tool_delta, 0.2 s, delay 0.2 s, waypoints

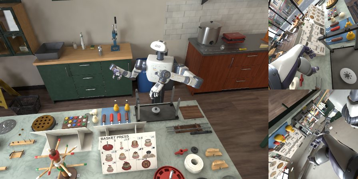R -232 1038 1528, -22 0 -98, 98 2 -22, 36, tips 15 21 124, 24 72 125, 6 72 125, -10 40 66, -21 39 59. L 161 961 1111, 3 100 -6, 82 1 57, 38, tips 15 -21 124, 24 -73 125, 7 -74 125, -10 -40 66, -21 -39 59. Base. Camera 1274, -2 62 78, 100 3 0

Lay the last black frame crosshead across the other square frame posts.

R501500500500500500501t500500500i500500500m500501500r500500500l500500500 L452527512498497480500t500500500i500500500r500500500l500500500 B500500500
